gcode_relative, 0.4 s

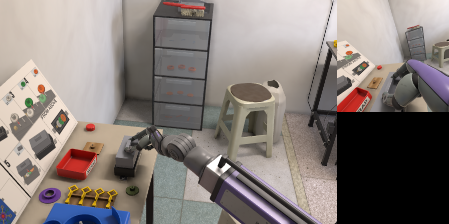R 696 -292 82, 84 13 -53, 16 -99 1, 18, tips 19 19 122, 17 73 123, 7 33 70, -8 29 64, -17 31 56. Base. Camera 316 646 827, 22 -82 -52, -96 -28 3

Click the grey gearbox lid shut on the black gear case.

G91 G1 X0.6 Y-0.2 Z8.3 A0.0 B0.0 C0.0 S3.5
